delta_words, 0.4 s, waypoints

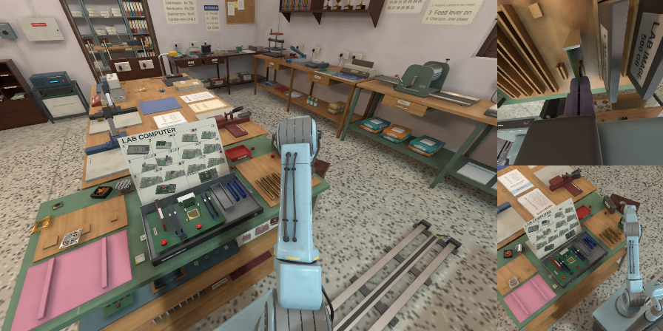R 232 601 715, -2 100 -1, 86 2 51, 1. Base. Camera 667, 0 62 79, 100 0 0

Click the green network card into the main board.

R left 4 up 80 near 1 close 1 B500500500
